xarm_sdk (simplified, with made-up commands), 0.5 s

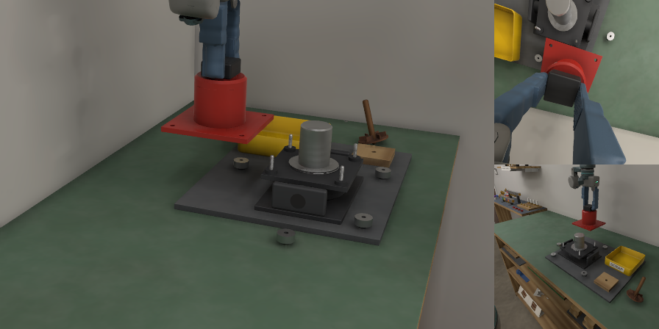R 695 223 221, 0 1 -100, -29 96 1, 47. Camera 40 1086 488, 53 -77 -36, -82 -58 4
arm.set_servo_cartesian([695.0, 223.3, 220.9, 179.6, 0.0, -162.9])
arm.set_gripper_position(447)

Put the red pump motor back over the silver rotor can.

arm.set_servo_cartesian([627.6, 168.9, 260.3, 180.0, -0.1, -162.9])
arm.set_gripper_position(356)
